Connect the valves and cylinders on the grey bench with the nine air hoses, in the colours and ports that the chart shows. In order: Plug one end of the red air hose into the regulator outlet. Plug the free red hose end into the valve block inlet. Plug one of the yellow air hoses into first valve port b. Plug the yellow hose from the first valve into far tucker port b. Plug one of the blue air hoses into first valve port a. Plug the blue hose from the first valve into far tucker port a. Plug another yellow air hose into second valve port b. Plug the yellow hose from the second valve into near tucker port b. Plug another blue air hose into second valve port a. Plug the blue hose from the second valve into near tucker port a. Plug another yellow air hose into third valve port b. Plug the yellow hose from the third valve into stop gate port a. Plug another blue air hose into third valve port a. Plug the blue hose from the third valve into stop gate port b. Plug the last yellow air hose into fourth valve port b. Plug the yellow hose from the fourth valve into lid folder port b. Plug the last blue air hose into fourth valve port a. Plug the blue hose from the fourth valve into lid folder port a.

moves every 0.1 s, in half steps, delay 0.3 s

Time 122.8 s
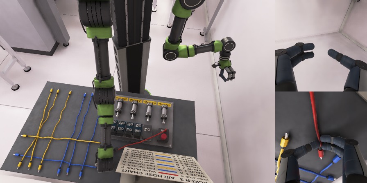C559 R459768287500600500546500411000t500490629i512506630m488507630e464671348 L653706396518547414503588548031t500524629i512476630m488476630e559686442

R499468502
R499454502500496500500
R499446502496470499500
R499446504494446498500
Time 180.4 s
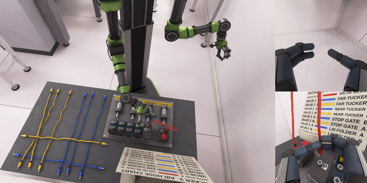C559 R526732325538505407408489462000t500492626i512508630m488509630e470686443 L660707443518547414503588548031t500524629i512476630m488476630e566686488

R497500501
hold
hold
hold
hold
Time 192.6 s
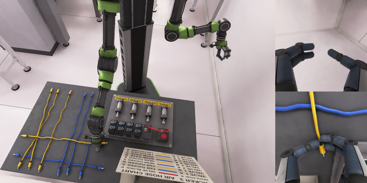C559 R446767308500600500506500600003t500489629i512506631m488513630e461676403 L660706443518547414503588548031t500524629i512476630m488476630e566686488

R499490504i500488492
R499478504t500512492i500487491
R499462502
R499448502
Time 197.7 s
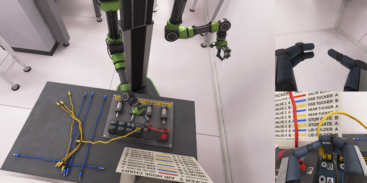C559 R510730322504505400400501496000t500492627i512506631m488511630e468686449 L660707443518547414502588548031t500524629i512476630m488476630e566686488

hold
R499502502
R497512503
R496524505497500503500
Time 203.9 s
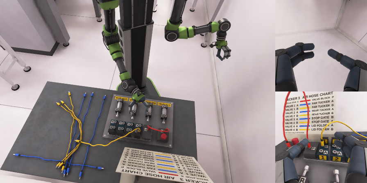C559 R508728351506499400400497494065t500458643i512540644m488541644e457681471 L660707443518547414503588548031t500524629i512476630m488476630e566686488

R497374424470484516500t500502500i500499500m500499500
R492378403474486517500t500508498i500495498m500495498
R486384397478486518500t500504497i500497498m500498498
R475396404482486517500t500503498i500501500m500501500
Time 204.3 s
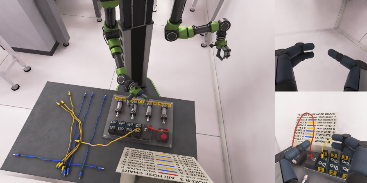C559 R508708348516483403402488486046t500468632i512531632m488530632e461681476 L660706443518547414503588548031t500524629i512476630m488476630e566686488

R469412419486488517500t500504497i500496497m500497497
R472442447492492512500t500504499i500495499m500495499
R483468474t500505497i500495497m500495497
Rt500512494i500491497m500491497
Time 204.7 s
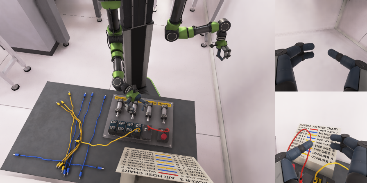C559 R505691332526474407405477480042t500472631i512530633m488530632e468684465 L660707443518547414502588548031t500524629i512476630m488476630e566686488

Rt500502500i500499500m500499500
Rt500505498i500496499m500496499
R499498502t500494503i500502502m500501502
Ri500501501m500501501 B504499500
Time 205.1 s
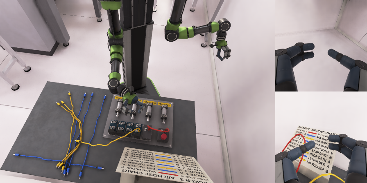C559 R503687329529473408406473479024t500481626i512522629m488522629e469685462 L660707443518547414503588548031t500524629i512476630m488476630e566686488

B514498500
Rt500498501 B528495500
B541493500
B548491501
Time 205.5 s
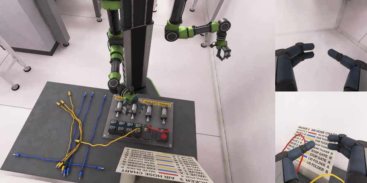C559 R504686328528473408406474479030t500476629i512523631m488523630e469685460 L660706442518547413503588548031t500524629i512476630m488476630e566686486

B548492501
B542493500
B530495500
B514497500
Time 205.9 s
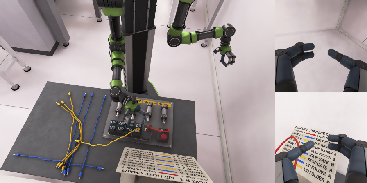C559 R509687308529474408406474478031t500475630i512523631m488523630e473685442 L665707423518547414502587548031t500524629i512476630m488476630e571686469

hold
hold
hold
hold
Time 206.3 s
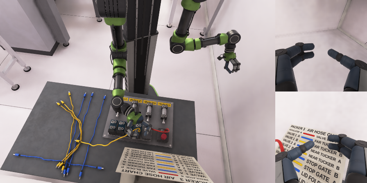C559 R510687301528474408406474479031t500475630i512523631m488523630e475684435 L666707415518547414503587548031t500524629i512476630m488476630e572686461

hold
hold
hold
hold
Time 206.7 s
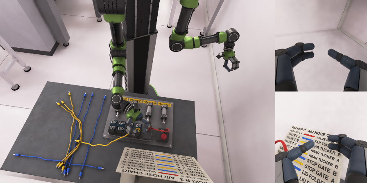C559 R510687302528473408406474479031t500475630i512523631m488523630e475685434 L666707416518547414502588548031t500524629i512476630m488476630e572686461

hold
R474514496502498513500
R450534485506496527500
R419558477513494546500
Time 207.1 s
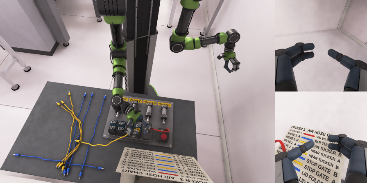C559 R510687301528473408406474479031t500475630i512523631m488523630e475685434 L666706416518547414502588548031t500524629i512476630m488476630e572686461

R401576475516492557500
R387588479520490565500
R379592483523488568500
R375592490525486568500
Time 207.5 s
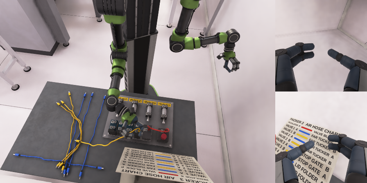C559 R500694299536484408414456474031t500475630i512523631m488523630e477685430 L666707416518547414502588548031t500524629i512476630m488476630e572686461

R374588494527484567500
R374582501530482566500
R375576505533480563500
R374570513535480561500
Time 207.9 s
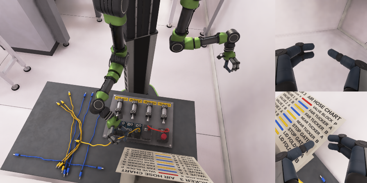C559 R481710296544510411438432462031t500475630i512523631m488523630e476686419 L666706416518547414502588548031t500524629i512476630m488476630e572686461

R377564518536478559500
R378560527538478558500
R380558534540476559500
R382554543543476557500
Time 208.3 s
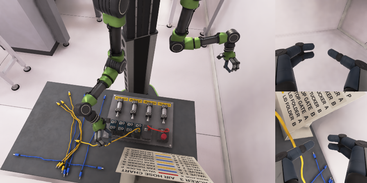C559 R461723298545540421468424443031t500475630i512523631m488523630e470685408 L666707415518547414502588548031t500524629i512476630m488476630e572686461

R386554550545476556500
R392552556546476554500
R397550560547476552500
R405550563549478551500
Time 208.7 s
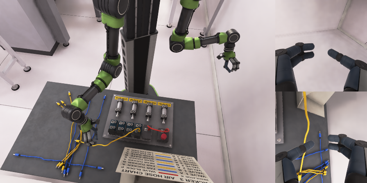C559 R442733304538569439500434425031t500475630i512523631m488523630e465684399 L666706415518547414503588548031t500524629i512476630m488476630e572686461

R414550561552478550500
R428552557555480546500
R445552550556482543500
R465552539550488534500
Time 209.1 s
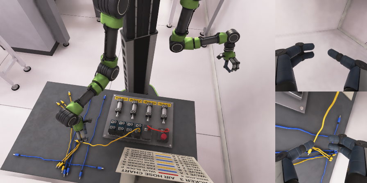C559 R425742314521591464525459412031t500475630i512523631m488523630e461682394 L666706415518547414503588548031t500524629i512476630m488476630e572686461

R483548526540490527500
R495534515526494517500
hold
hold
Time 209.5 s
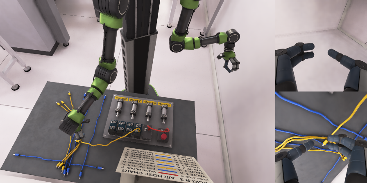C559 R417751322504600492537491408031t500475630i512523631m488523630e460679386 L666706415518547414503588548031t500524629i512476630m488476630e572686461

R501500503
hold
hold
hold
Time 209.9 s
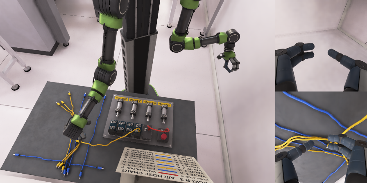C559 R417753323500600498539498408031t500475630i512523631m488523630e460678384 L666706415518547414503588548031t500524629i512476630m488476630e572686461

hold
R500500500
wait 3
R498490493497498501500
R495480484497496501500
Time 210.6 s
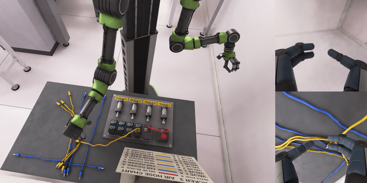C559 R417753323500600498539498408031t500475630i512523631m488523630e460678384 L666706415518547414503588548031t500524629i512476630m488476630e572686461

R493472477496492501500
R492472479496492501500
R494480486
hold
hold
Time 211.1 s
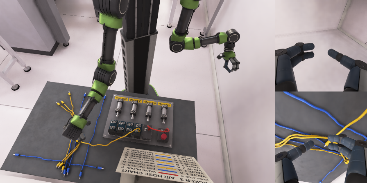C559 R416751320499600496541497409031t500475630i512523631m488523630e459678383 L666706415518547414503588548031t500524629i512476630m488476630e572686461

hold
hold
R499504502 L499504502
R499516502e500518500 L499518502e500518500
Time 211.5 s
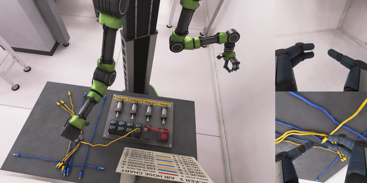C559 R415749318499600495543496410031t500475630i512523631m488523630e459678382 L666706415518547414503588548031t500524629i512476630m488476630e572686461

R499534502e500536500 L499536502e500536500
R499550502e500552500 L501552503e502552501
R499554502e500556500 L501556503e502556501
R499548502e500552500 L501548503e502554501
R500532500e500538500 L499532502e502538501
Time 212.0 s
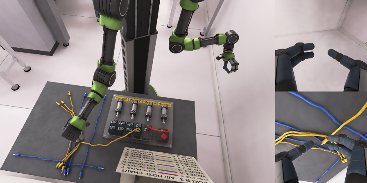C559 R415754318499600495543496410031t500475630i512523631m488523630e459682382 L666711415518547414502588548031t500524629i512476630m488476630e572690461

hold
R501504503
hold
hold
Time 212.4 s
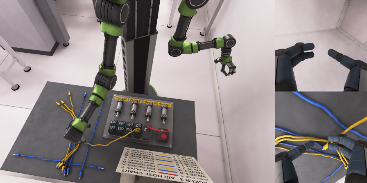C559 R415760318499600495543496410031t500475630i512523631m488523630e459689382 L666717415518547414502588548031t500524629i512476630m488476630e572697461

R495484488497494501500
R490468472496490501500
R488452452496486501500
R489454446500488500500
R499482462504496499500
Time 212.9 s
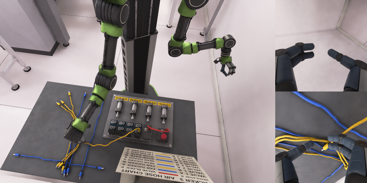C559 R415758317499600494545495411031t500475630i512523631m488523630e459689382 L666718415518547414503588548031t500524629i512476630m488476630e572697461

R507512483509504499500
R511524499 L501500503
hold
hold
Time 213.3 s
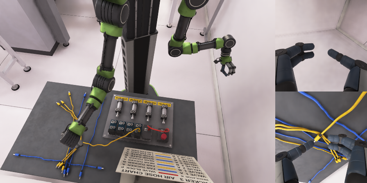C559 R414754310500600496548496412031t500475630i512523631m488523630e457685375 L666718415518547414503588548031t500524629i512476630m488476630e572697461

hold
hold
hold
R508504500497516495500
